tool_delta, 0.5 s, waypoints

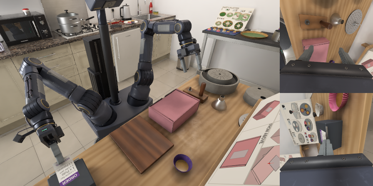R -291 495 278, 55 47 -69, -29 88 37, 0. L 273 385 723, 24 85 -47, 60 -51 -61, 80. Base. Camera 586, -2 60 80, 100 3 0

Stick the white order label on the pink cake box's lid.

R500464442500500500499 L500500500 B500500500
